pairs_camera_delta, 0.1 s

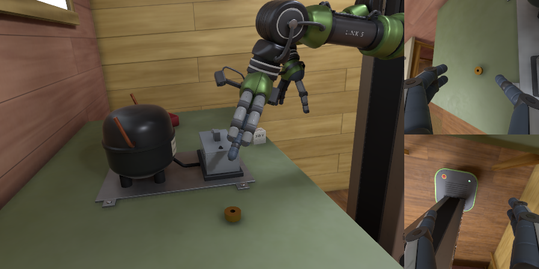R 313 -105 982, 8 94 32, -37 -28 89, 126, tips 0 -75 146, 12 74 147, -12 74 147. L 61 19 501, -36 88 -31, 0 33 94, 87, tips 0 53 145, 12 -51 146, -12 -51 147. Base. Camera 1154, -8 -94 -32

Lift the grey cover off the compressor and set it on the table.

R: position x=+0 y=+0 z=+0 | L: position x=-3 y=-12 z=+15 rotation rx=-12.1 ry=+26.1 rz=+5.0 grip=+1 thumb thumb_x=+0 thumb_y=+0 thumb_z=+0 index index_x=+0 index_y=+0 index_z=+0 middle middle_x=+0 middle_y=-1 middle_z=+0 | base forward=+0 left=+0 turn_left=+0.0
